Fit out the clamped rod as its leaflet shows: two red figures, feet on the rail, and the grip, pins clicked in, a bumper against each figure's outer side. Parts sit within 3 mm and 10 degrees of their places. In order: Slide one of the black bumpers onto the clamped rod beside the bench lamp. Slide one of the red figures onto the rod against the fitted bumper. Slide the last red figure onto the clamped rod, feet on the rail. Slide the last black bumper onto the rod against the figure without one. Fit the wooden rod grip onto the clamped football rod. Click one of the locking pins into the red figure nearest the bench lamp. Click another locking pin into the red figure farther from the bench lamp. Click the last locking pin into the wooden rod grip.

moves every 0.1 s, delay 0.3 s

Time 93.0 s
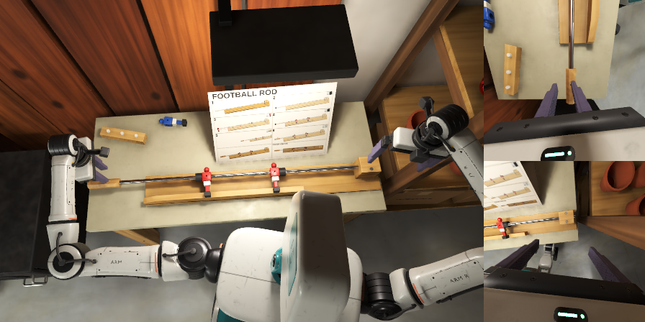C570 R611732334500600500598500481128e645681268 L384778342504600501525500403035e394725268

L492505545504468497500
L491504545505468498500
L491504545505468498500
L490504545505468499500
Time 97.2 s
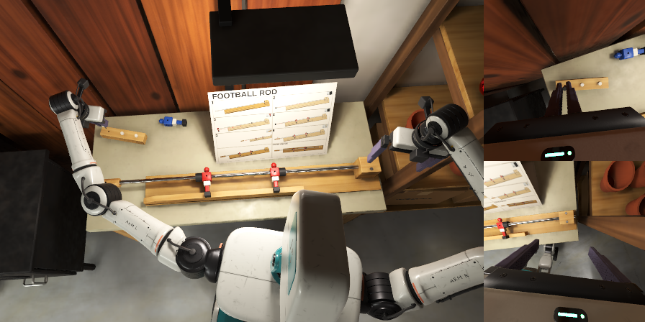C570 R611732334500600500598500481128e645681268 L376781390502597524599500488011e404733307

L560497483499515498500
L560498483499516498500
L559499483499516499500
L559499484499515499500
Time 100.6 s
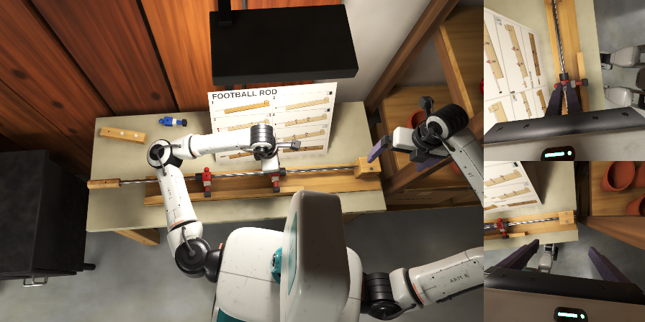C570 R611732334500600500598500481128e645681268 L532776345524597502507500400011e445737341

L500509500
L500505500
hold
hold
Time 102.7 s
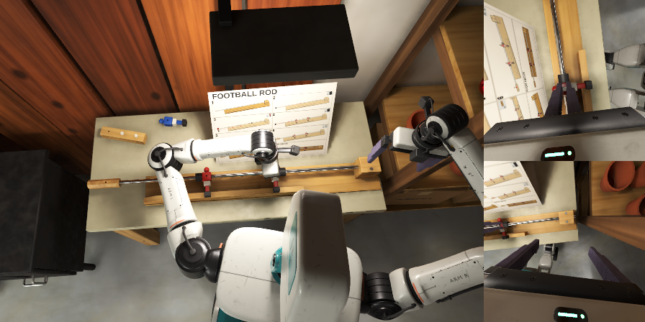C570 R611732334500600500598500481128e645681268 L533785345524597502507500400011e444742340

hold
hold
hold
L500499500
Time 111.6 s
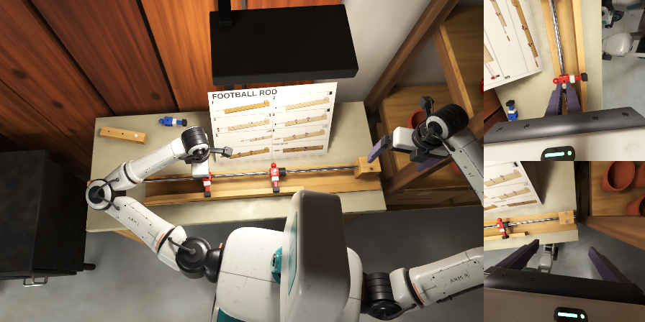C570 R611732334500600500598500481128e645681268 L471776341500600500507500400011e407734311

L500508500
hold
L499503500
hold
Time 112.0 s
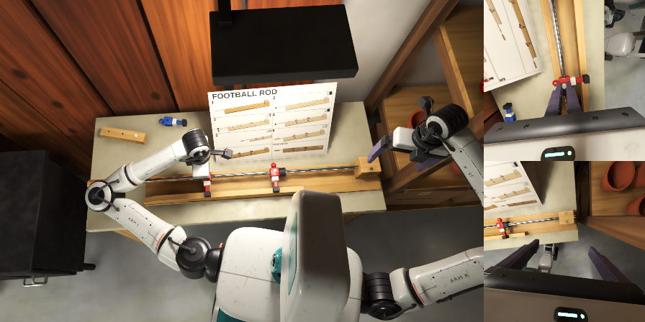C570 R611732334500600500598500481128e645681268 L471781341500600500507500400011e406735310

hold
L500504500
L500507500
L500509500
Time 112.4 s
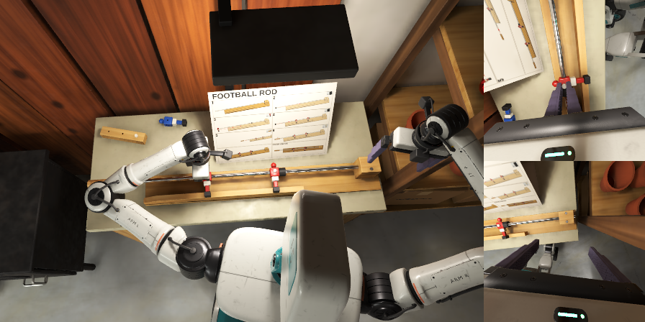C570 R611732334500600500598500481128e645681268 L471782341501600500507500400011e406735309

L499510500
L499512500
L499513500
L500509500500499501500
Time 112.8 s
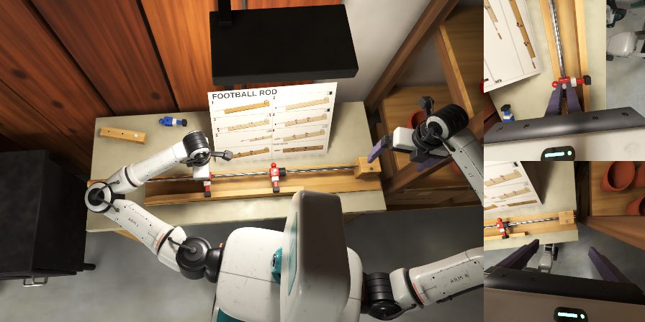C570 R611732333500600500598500481128e645681268 L471783341500600500507500400011e406735309

hold
hold
L500503500
L500499500499501500500
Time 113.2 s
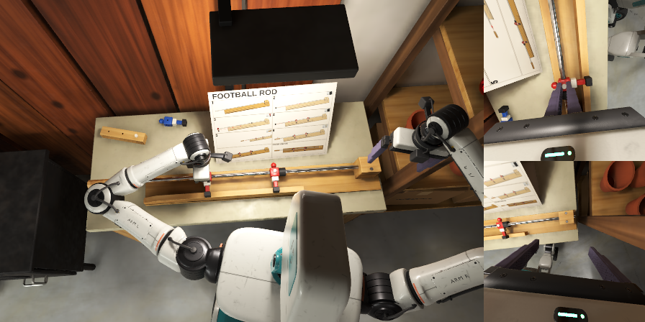C570 R611732333500600500598500481128e645681268 L471786341500600500507500400011e405736308

hold
L500499500500500500500
hold
hold
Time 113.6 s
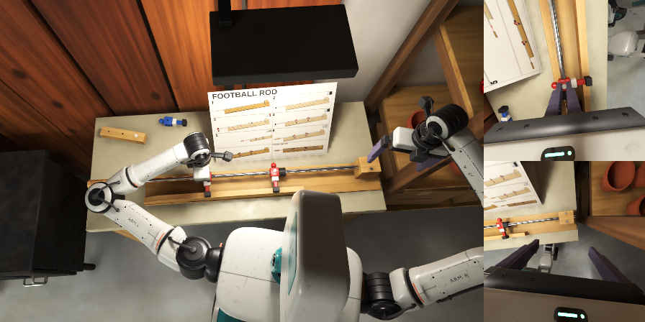C570 R611732334500600500598500481128e645681268 L471786341500600499507499400011e405736309

L500499500500500500523
hold
hold
hold
hold
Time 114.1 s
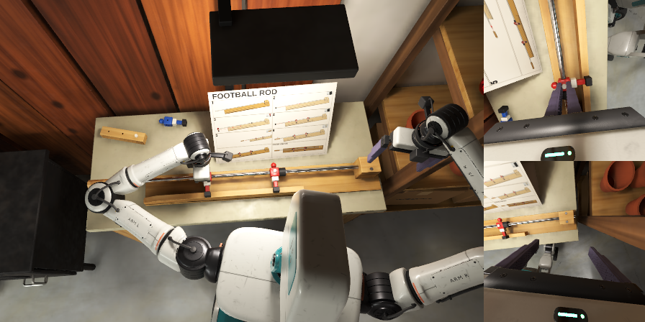C570 R611732334500600500598500481128e645681268 L471786341500600500507500400011e405736309

hold
L495487503
L487476508
L471482518
L456494527
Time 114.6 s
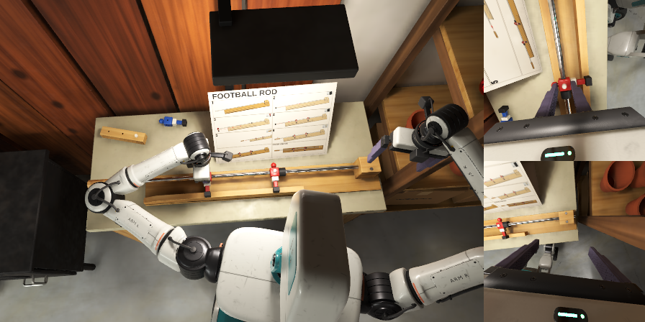C570 R611732334500600500598500481128e645681268 L471785341500600500507500400034e405736309

L449501531
L448503532
L448503532
L447503532
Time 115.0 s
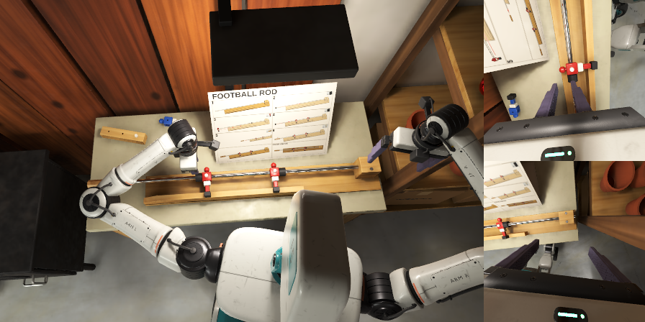C570 R611732334500600500598500481128e645681268 L459778349500600499507499400034e403734304

L448503533
L448503533
L448503533e505499512
L449503532e508498516
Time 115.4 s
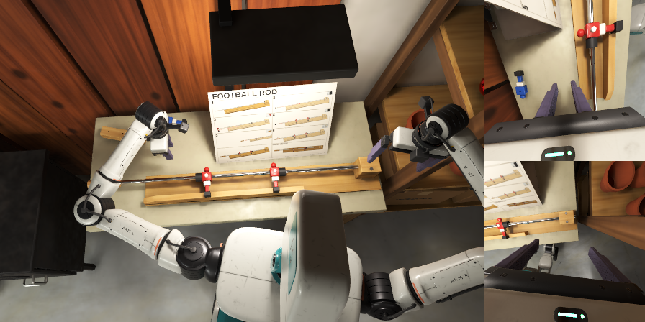C570 R611732334500600500598500481128e645681268 L436779362501600499507499400034e401733300

L453506530
L461511525
L475516516
L489518508
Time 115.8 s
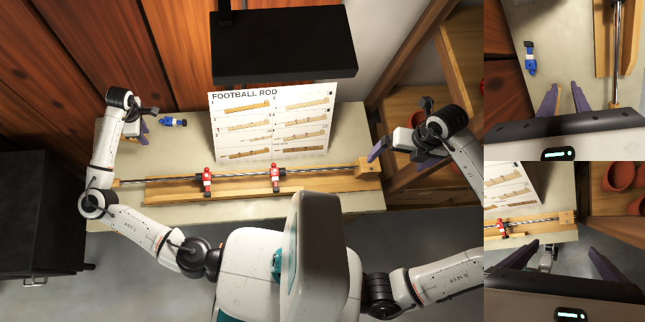C570 R611732334500600500598500481128e645681268 L413780376501600499507499400034e403733305

L497513503
hold
hold
hold
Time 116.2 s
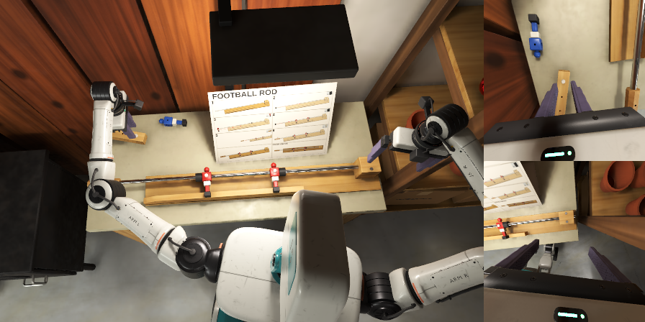C570 R611732334500600500598500481128e645681268 L402787383501600499507499400034e407734311

L500511501
L500521501
L500521501
L500515500501500500500
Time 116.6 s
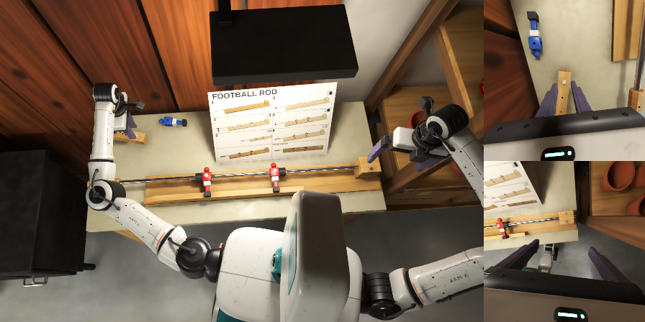C570 R611732334500600500598500481128e645681268 L401788384500600500507500400034e406735310

L500508500
hold
hold
hold
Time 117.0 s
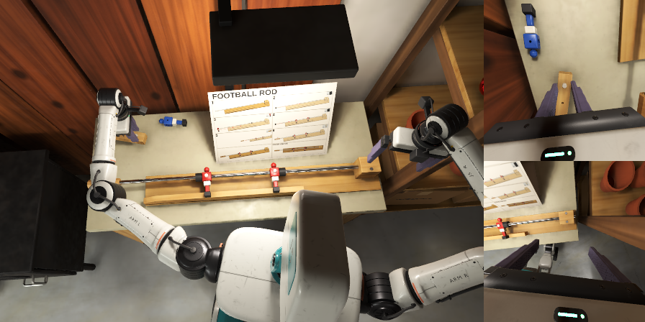C570 R611732334500600500598500481128e645681268 L402796384500600500507500400034e406737309

L500500500500500500466
hold
hold
hold
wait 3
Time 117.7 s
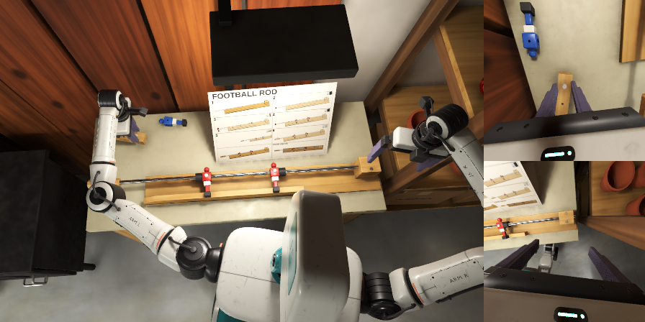C570 R611732334500600500598500481128e645681268 L401797384500600500507500400024e406737309

hold
L500496500
L500489500
L500482500
L500479500
L500480500
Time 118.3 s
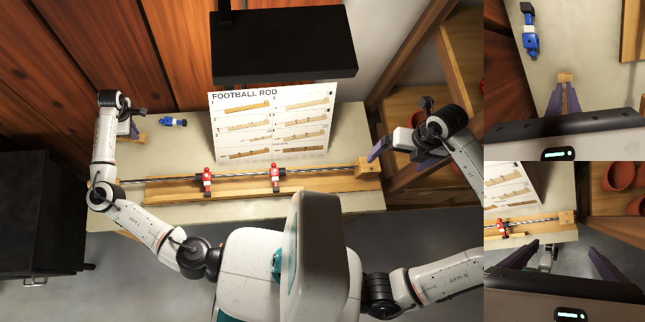C570 R611732334500600500598500481128e645681268 L401796384500600500507500400011e406737309

L500482500
L500487500
L500494500
hold
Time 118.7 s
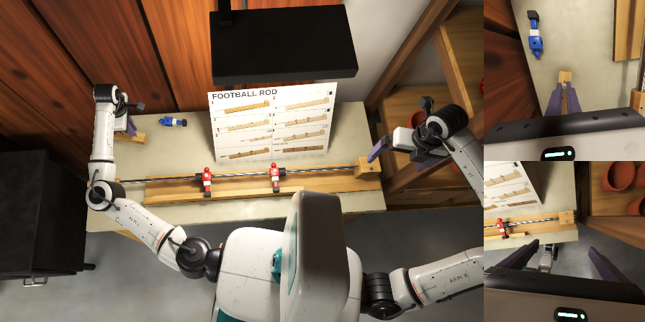C570 R611732334500600500598500481128e645681268 L401788384500600500507500400011e406735310

hold
L499487496
L496475488
L489476472
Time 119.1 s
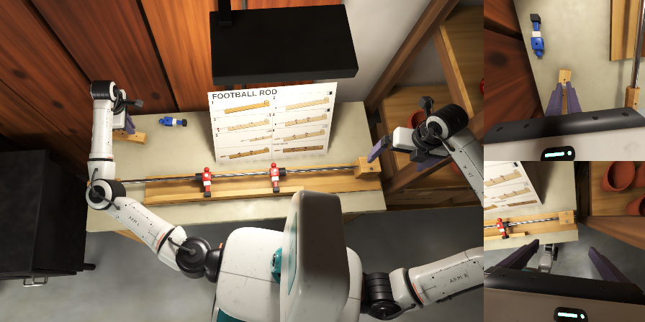C570 R611732334500600500598500481128e645681268 L401784384500600500507500400011e407734311

L483485456499499500500
L481491447
L481493445499500499500
L481493445
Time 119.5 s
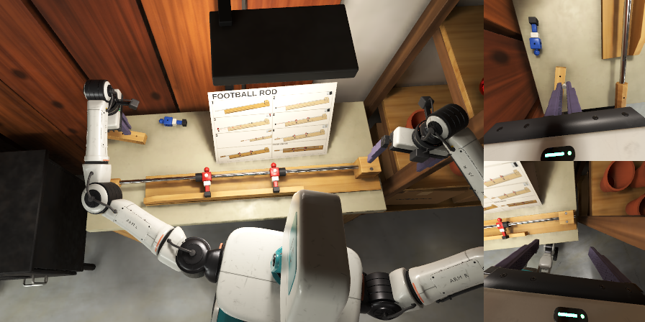C570 R611732334500600500598500481128e645681268 L399776378499600501507501400011e404732306

L481493446
L481495448e494494451
L483498453
L489507469
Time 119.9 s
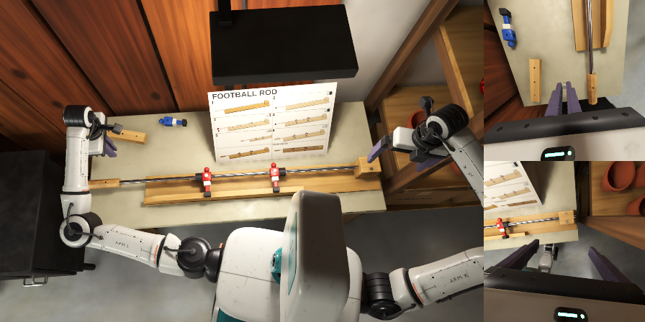C570 R611732334500600500598500481128e645681268 L391773355499600501507501400011e395728283

L495514486
L498510496
hold
hold
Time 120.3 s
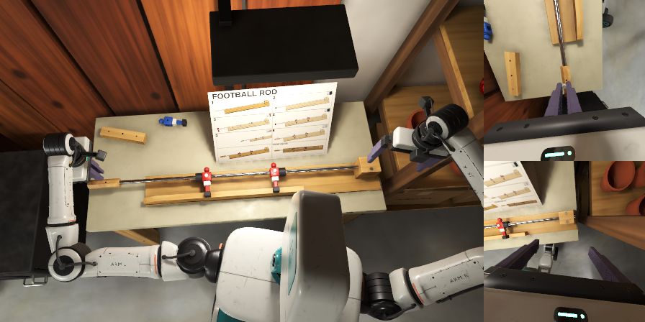C570 R611732333500600500598500481128e645681268 L384772336500600500507500400011e394726264

L500500500
L500501500
L500505500
L500509501
L500511501
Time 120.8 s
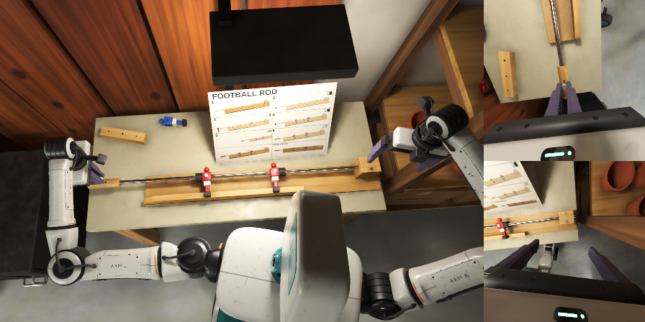C570 R611732334500600500598500481128e645681268 L383775335500600500507500400011e394726263

L500510500
L500509500501500500500
L500508500
L500505500
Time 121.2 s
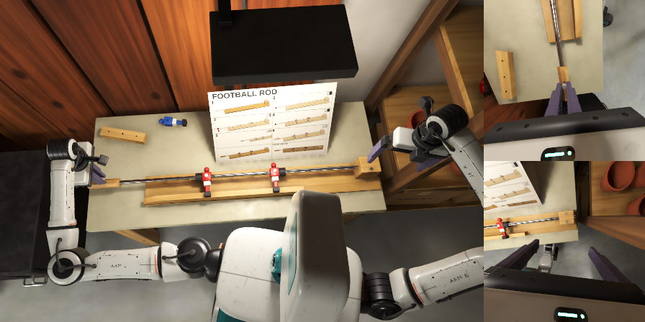C570 R611732334500600500598500481128e645681268 L383778335500600499507499400011e394725262

hold
L500502500
hold
L500502500
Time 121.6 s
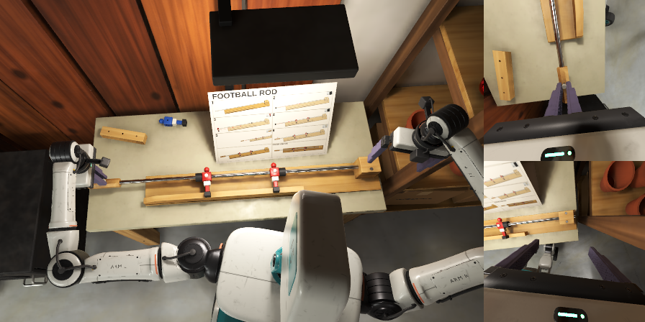C570 R611732334500600500598500481128e645681268 L383781335500600500507500400011e394725261

L500505500
L500508500
L500509500
L500510500
L500512500
L500514500
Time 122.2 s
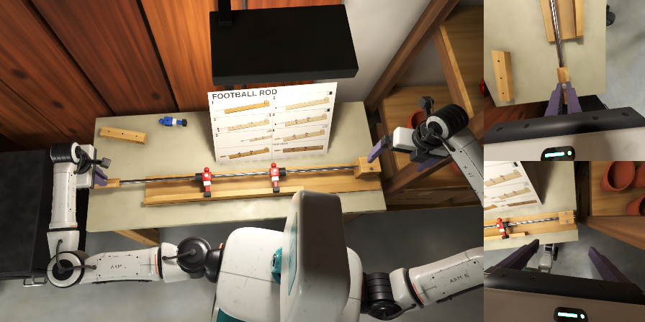C570 R611732334500600500598500481128e645681268 L383782335500600500507500400011e394725261

L500510500
hold
hold
L500503500498501500500
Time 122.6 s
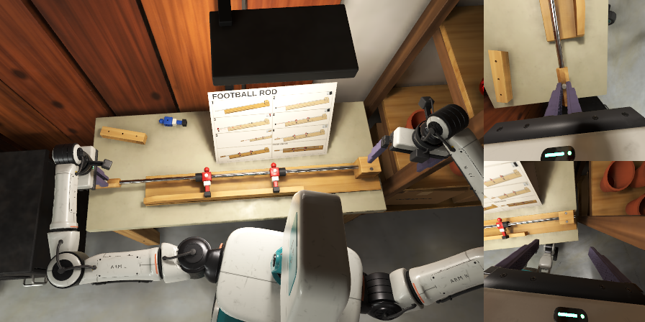C570 R611732334500600500598500481128e645681268 L383785335500600501507501400011e394725260

L500500500
L500499500
hold
hold
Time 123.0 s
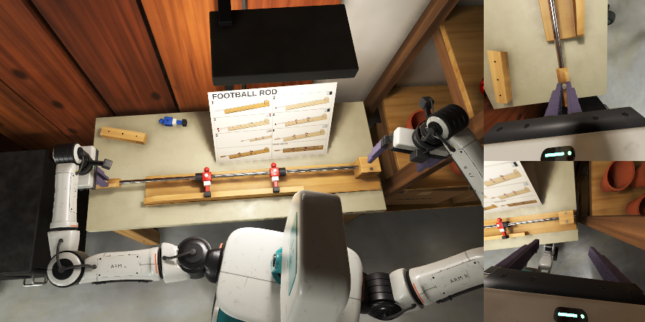C570 R611732334500600500598500481128e645681268 L383785335500600499507499400011e394725261

hold
L500499500500500500540
L500499500500500500540
L500499500500500500540
L500499500500500500540
L501499500500500500540
L501500500500500500530
L500500500
